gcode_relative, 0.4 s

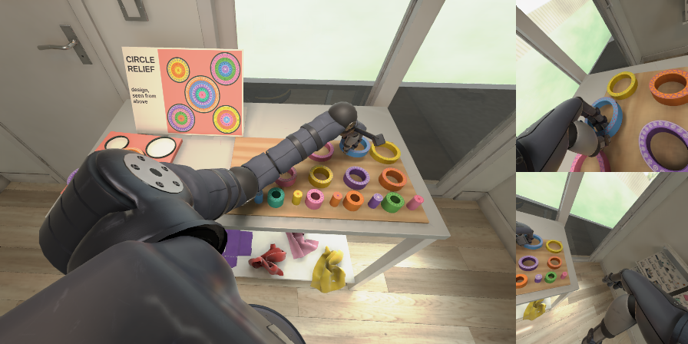R 499 -101 348, 0 0 -100, 100 0 0, 96, tips 15 -12 123, 21 106 124, 4 106 125, -13 107 122, -28 104 102. L 678 258 61, 7 1 -100, -100 -5 -7, 7, tips 14 -35 124, 24 -56 126, 6 -58 125, -10 -40 61, -21 -40 56. Base. Head 49 52. Camera 100 57 609, 40 47 -79, 75 -66 0

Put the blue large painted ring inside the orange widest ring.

T2 G91 G1 X-0.2 Y-0.3 Z8.0 A0.0 B0.0 C0.0 S0.0
T2 M100 (ring) 0.1 -1.0 -3.9
T2 M100 (little) -0.6 0.2 -2.4
